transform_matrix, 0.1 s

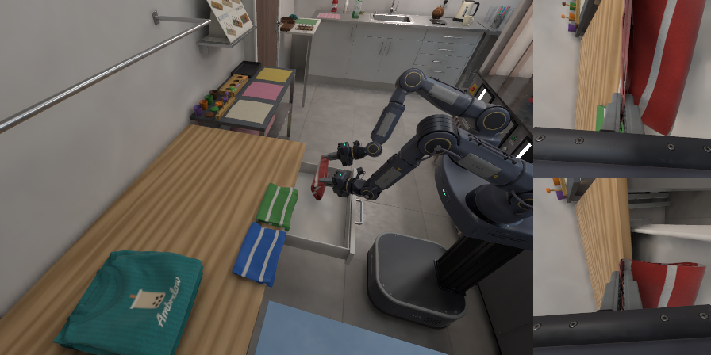R 659 -93 876, 91 0 -43, -43 0 -91, 4. L 654 79 874, 84 -36 -40, -43 0 -90, 4. Base. Camera 669 901 1650, 21 -69 -69, -96 -29 0
right matrix: -0.003 -0.425 0.905 0.659 -1.000 0.001 -0.002 -0.093 0.000 -0.905 -0.425 0.876; gripper: 0.004
left matrix: -0.324 -0.426 0.845 0.654 -0.933 -0.001 -0.359 0.079 0.154 -0.905 -0.397 0.874; gripper: 0.004
base: 0.000 0.000 0.000

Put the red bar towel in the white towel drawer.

right matrix: -0.003 -0.481 0.877 0.657 -1.000 0.003 -0.001 -0.090 -0.002 -0.877 -0.481 0.880; gripper: 0.000
left matrix: -0.314 -0.482 0.818 0.652 -0.934 0.001 -0.358 0.082 0.171 -0.876 -0.450 0.878; gripper: 0.000
